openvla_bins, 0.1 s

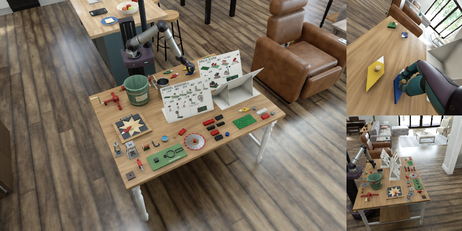R 172 -443 2518, 5 69 73, 95 -26 18, 8, tips 15 34 125, 24 57 126, 6 57 126, -10 40 66, -21 39 59. Base. Camera 1556, -5 -69 -72

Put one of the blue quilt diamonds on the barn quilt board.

128 126 125 128 129 128 0 128 127 128 128 128 128 128 128 128 128 128 128 128 128 128 128 128 128
